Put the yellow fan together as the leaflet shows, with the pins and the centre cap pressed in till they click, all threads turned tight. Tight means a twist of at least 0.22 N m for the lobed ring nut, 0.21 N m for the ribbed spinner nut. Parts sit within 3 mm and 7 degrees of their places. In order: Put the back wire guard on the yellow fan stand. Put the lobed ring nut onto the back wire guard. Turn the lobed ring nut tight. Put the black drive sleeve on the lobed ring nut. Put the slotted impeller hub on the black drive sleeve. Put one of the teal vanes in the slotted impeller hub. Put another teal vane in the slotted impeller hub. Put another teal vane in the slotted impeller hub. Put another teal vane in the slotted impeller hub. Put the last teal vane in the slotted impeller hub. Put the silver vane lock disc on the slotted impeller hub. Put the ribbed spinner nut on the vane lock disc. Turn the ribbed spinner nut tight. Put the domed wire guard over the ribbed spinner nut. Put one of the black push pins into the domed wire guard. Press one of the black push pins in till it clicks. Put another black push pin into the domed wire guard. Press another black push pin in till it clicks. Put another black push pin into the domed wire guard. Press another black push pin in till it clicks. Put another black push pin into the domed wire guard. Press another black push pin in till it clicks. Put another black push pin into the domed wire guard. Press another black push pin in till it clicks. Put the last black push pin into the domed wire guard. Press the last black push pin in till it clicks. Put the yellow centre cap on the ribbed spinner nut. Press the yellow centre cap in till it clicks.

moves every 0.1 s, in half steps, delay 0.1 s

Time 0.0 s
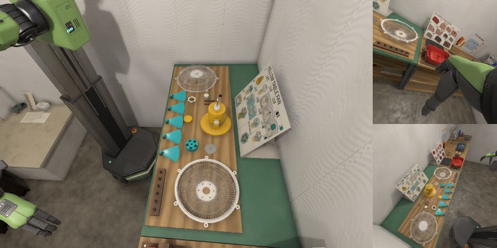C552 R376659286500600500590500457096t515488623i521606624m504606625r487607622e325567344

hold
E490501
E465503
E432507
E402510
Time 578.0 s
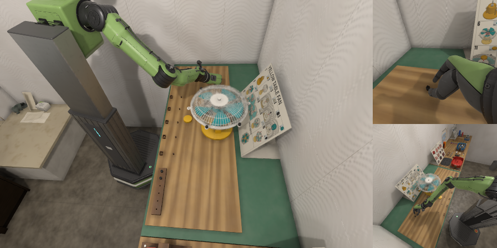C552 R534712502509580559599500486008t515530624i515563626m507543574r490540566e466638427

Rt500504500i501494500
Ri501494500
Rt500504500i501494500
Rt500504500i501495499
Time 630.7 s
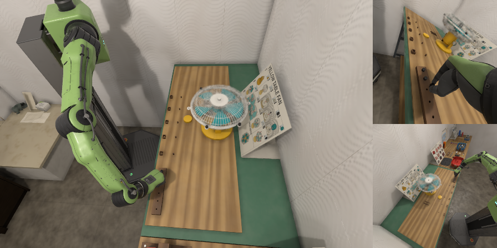C552 R455708329508599509563488577000t515536624i516558625m507545563r490543555e407614344

R518494500498498498500
R538486499494498496500
R566480499488498494500
R588480499482502492500
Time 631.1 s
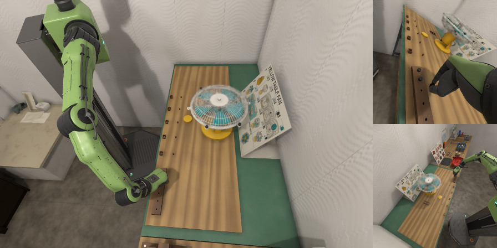C552 R461706328510599506562489578000t515536624i516558625m507545563r490543555e409614344

R600484498478508488500
R602488498478514482500
R596492500478518480500
R588494499478522480500
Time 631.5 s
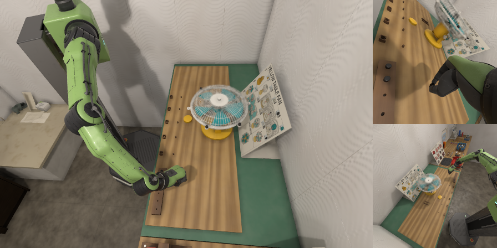C552 R480703328518598492565494576000t515536624i516558625m507545563r490543555e415610345

R582494499480524480500
R576492501482526480500
R568490503486526480500
R562488503488528480500
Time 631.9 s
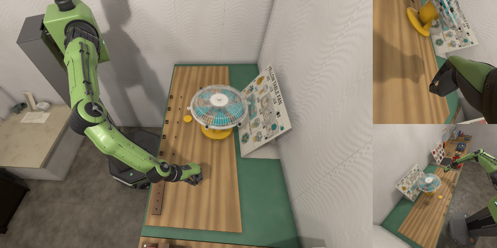C552 R498701327529592475576494565000t515536624i516558625m507545563r490543555e417611346

R558484503488530480500
R554482503490530482500
R548478505492530482500
R544476505494532484500
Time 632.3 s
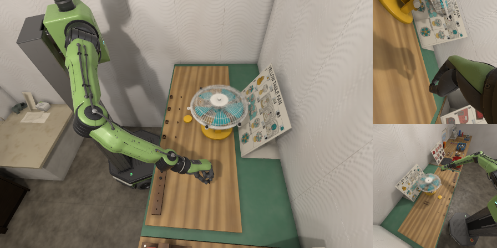C552 R512697327534585459588486545000t515536624i516558625m507545563r490543555e417615346

R540474507496532484500
R538474507498532484500
R534470507500534484500
R530468506502534486500
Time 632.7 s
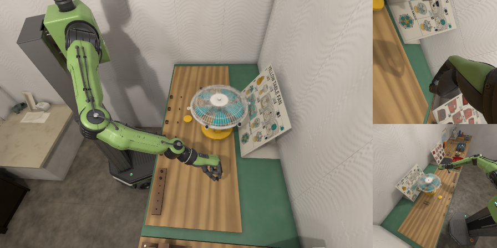C552 R520691328533580449594476523000t515536624i516558625m507545563r490543555e417621348

R530468506504532486500
R528468506504534486500
R528466508506534488500
R526464508508532490500
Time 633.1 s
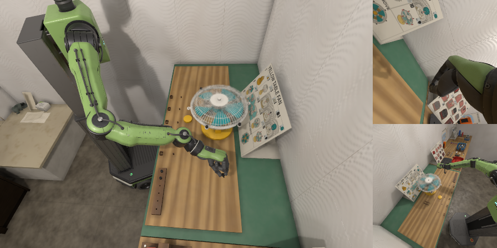C552 R525685330527579445594467498000t515536624i516558625m507545563r490543555e419628351

R524462508510532490500
R520460508512532492500
R518460510512532492500
R516458510514532494500
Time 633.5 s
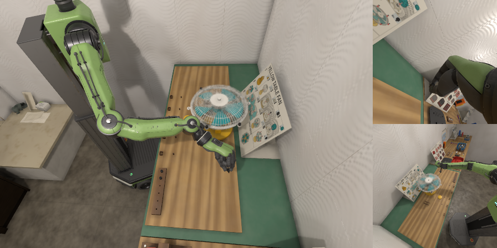C552 R530677332519581445588461473000t515536624i516558625m507545563r490543555e425635357

R514458510516532494500
R512458510516532494500
R510458510518530496500
R508458512518530496500
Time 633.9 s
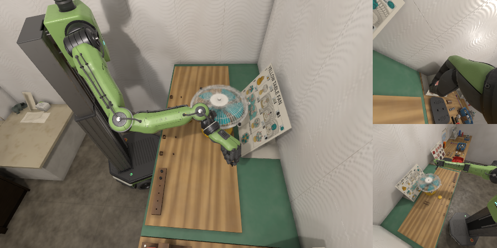C552 R533669334510587452577463449000t515536624i516558625m507545563r490543555e433638363

R508456512520530498500
R506456512522528498500
R506454516522528498500
R504454516524526498500
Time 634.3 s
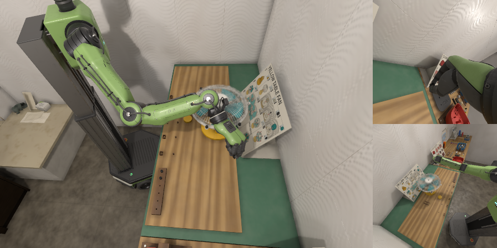C552 R534660338503594465563471428000t515536624i516558625m507545563r490543555e443637370

R502452516524526500500
R500454518526524500500
R500454518526522502500t503519493i503483494
R500458516524520502500
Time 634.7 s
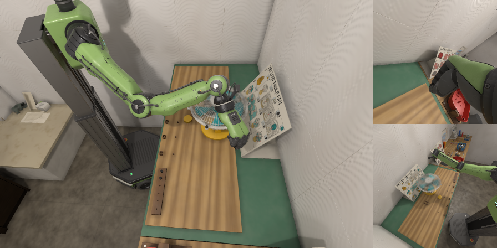C552 R535650342497599483548486414000t515536624i516558625m507545563r490543555e452631376

R498466514518514500500
R498478510510508500500
R498490504506504500500
hold
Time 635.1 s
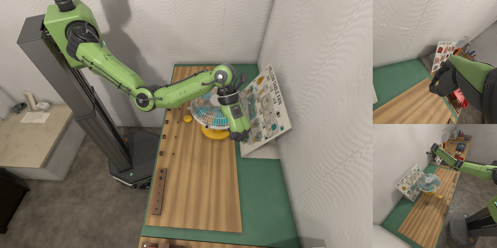C552 R535644345496600495541497409000t515536624i517558626m507545563r490543555e458625379

hold
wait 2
B500500505
B500500518
R502498504 B500500534
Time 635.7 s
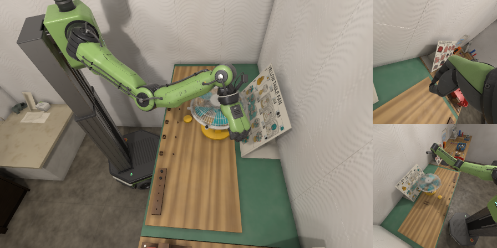C552 R535644346496600496540498409000t515537624i517558626m507545563r490543555e459625380

B500500540
R502500506 B500500531
B499500515
R495500493 B496500511
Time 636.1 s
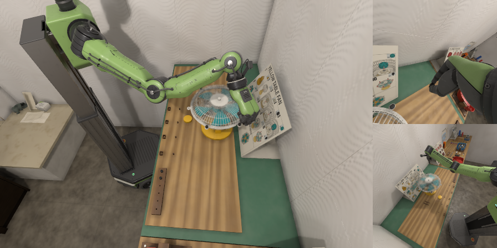C552 R546644364496600495549498413000t515537624i517558626m507545563r490543555e466625390

R495498491 B490500521
R498498500 B484499537
B478499551
R498498510 B474499562
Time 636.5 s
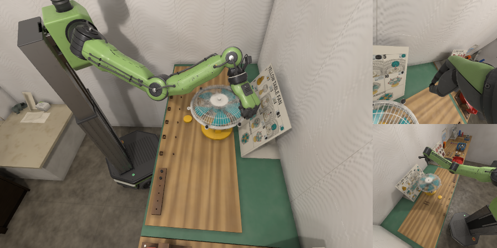C552 R548644373496600495555498416000t515537624i517558626m507545563r490543555e467624394

B471498569
R498500499 B469498574
Rt504518493 B469498573
B470498570
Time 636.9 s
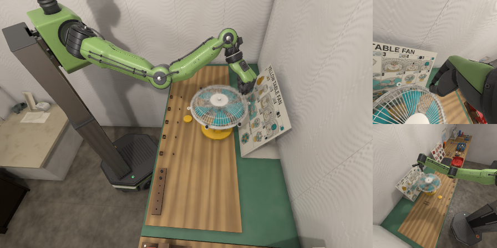C552 R551644407497600495570498429000t515537624i517558626m507545563r490543555e467625411

B472498566
B476498557
R501500498 B481499546
B486499532
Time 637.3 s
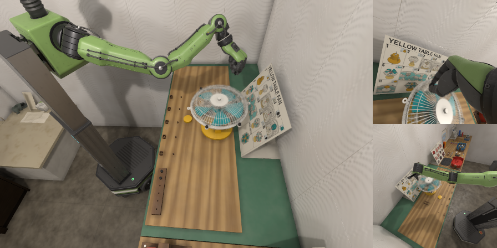C552 R547644439499600494583498444000t517537624i517558626m507545563r490543555e465625426

R504500498 B492499518
hold
R504500498
hold
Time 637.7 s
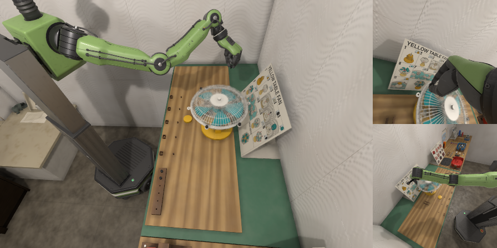C552 R545644448499600494586498450000t517537624i517558626m507545563r490543555e463625431

hold
R497498500
hold
hold
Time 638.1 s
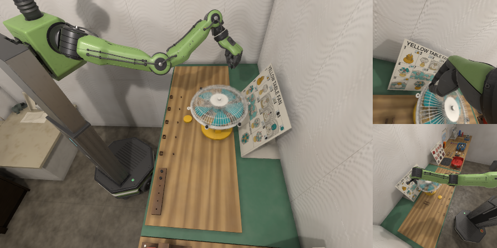C552 R545644448499600494586498449000t517537624i517558626m507545563r490543555e463624431

hold
R500504500
R500516500e500516500
R500532500e500534500
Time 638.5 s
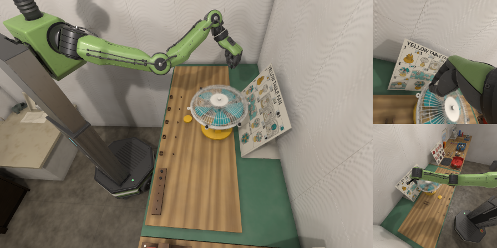C552 R545645448499600494586498449000t517537624i517558626m507545563r490543555e463625431

R499546502e500546500
R500550500e498548499
R498548499e498546499
R498538499t502517494i502482493e500542500
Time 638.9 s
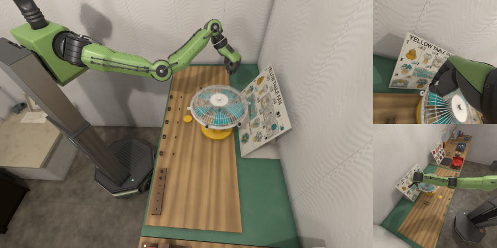C552 R545655448499600494586498449000t517537624i517558626m507545563r490543555e463633431

R498522499e500528500
hold
hold
hold
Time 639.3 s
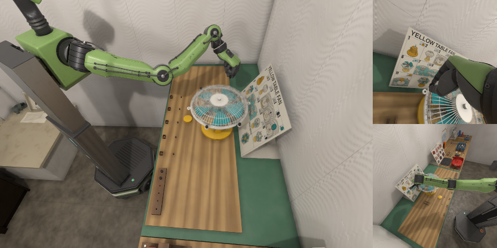C552 R545659448499600494586498449000t517537624i516558626m507545563r490543555e463640431

hold
hold
R498504493500504500500
R498508486500508500500
R498518486500508500500
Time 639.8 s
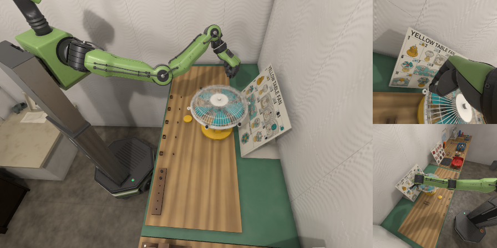C552 R545659448499600494586498449000t517537624i516558626m507545563r490543555e463639430

R499526492500508500500
R498526499
R499520502500504500500
R498512499
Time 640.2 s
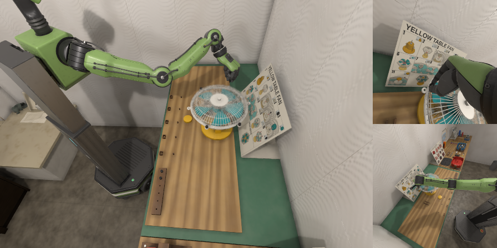C552 R545663445499600494583498444000t517537624i516558626m507545563r490543555e463641429

R498504499
hold
hold
R499504502497496498500
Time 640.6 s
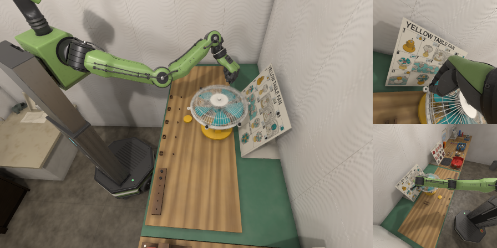C552 R545665445498600494582498443000t517537624i516558626m507545563r490543555e462642429

R499510502494492495500
R496514502492490494500t501517494
R496512502494492495500
R499512502497496498500
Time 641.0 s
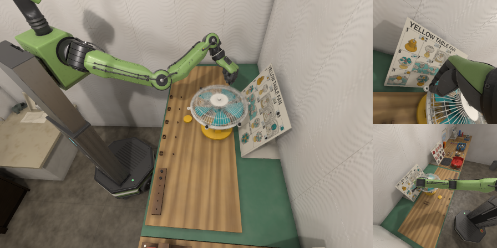C552 R544667445502599489585493448000t516537624i516558626m507545563r490543555e461644427

R500512500498498499500
R499508502
hold
hold
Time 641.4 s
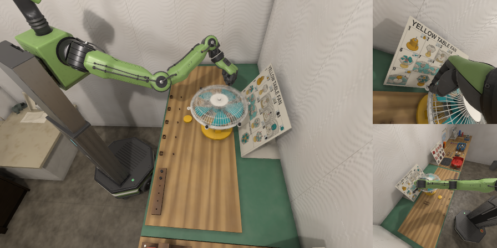C552 R544669445503599488586491449000t516537624i516558626m507545563r490543555e461646426

hold
R500504500
R502508501
R502508501
R500508500
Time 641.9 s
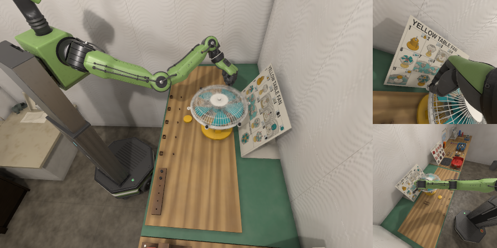C552 R544670445503599488586491449000t516537624i516558626m507545563r490543555e460646426

R500508500
R500508500
R500508500
hold
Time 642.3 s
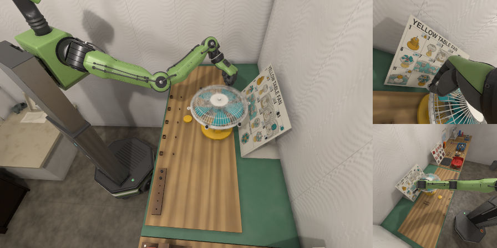C552 R544671445503599488586491449000t515537624i516558626m507545563r490543555e460646426

hold
R502506501
R503504502500498500500
R505504504
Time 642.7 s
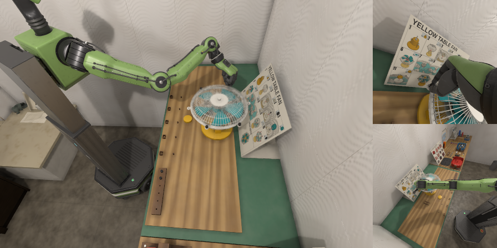C552 R544671445504599488586491449000t515537624i516558626m507545563r490543555e460646426

R503506502
R500508500
hold
R501510498
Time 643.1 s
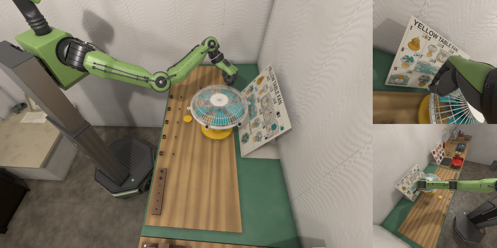C552 R545671446504599489586491450000t515537624i516558626m507545563r490543555e460647427

R501510498
hold
hold
R502504497506510502500
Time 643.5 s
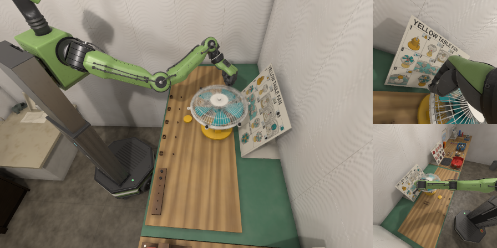C552 R544671446504599488586491450000t515537624i516558626m507545563r490543555e460647426

R504498495512518504500
R504500498510514503500
R503504500504506501500
R500506497
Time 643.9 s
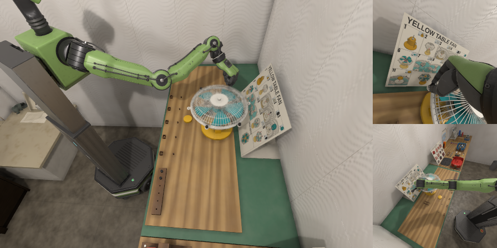C552 R545671446501600494581495442000t515537624i516558626m507545563r490543555e461645428

hold
R503506500
hold
R500506503
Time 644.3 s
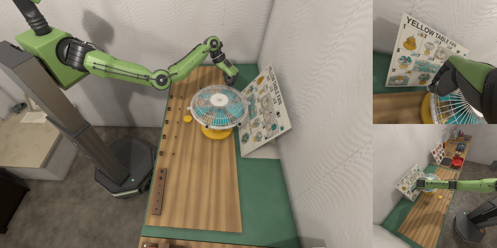C552 R545671446502600494581495442000t515537624i516558626m507545563r490543555e461645428

hold
R499506502
R498506499
R500506497500502500500
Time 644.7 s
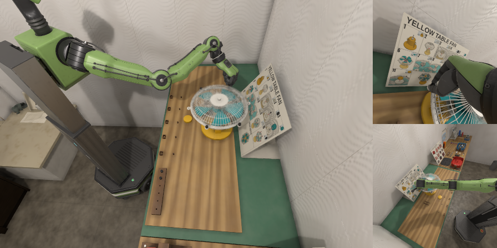C552 R545671446502600494581495442000t515537624i516558626m507545563r490543555e461645428

hold
R500508500
R502510501499498502500t504516494i503481492
R500512503
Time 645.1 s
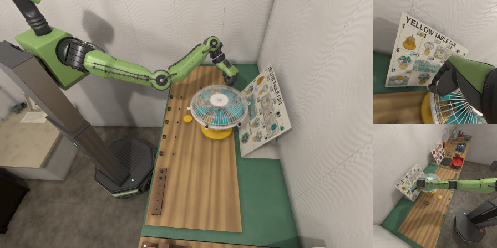C552 R545671445502600494580495441000t515537624i516558626m507545563r490543555e461645428

R500512503
R502512501500500500500
Ri503483493
hold
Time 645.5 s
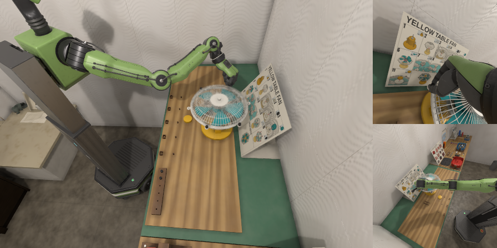C552 R545671445502600494581495441000t515536624i516557625m507545563r490543555e461645428

hold
R502506501499498502500
R502502501498498499500
R503500500498498499500
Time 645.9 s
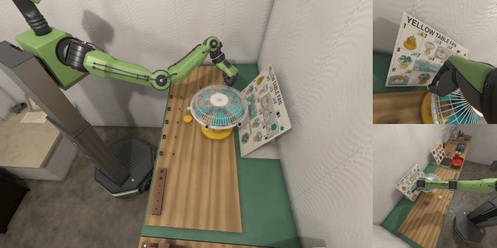C552 R545671446502600494581495442000t516536624i516557625m507545563r490543555e461645428

R503498500
hold
hold
hold
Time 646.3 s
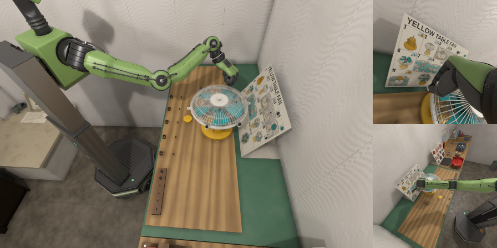C552 R545671446502600493582494442000t516535624i516557625m507545563r490543555e461645428

R501500498
hold
hold
R503502500
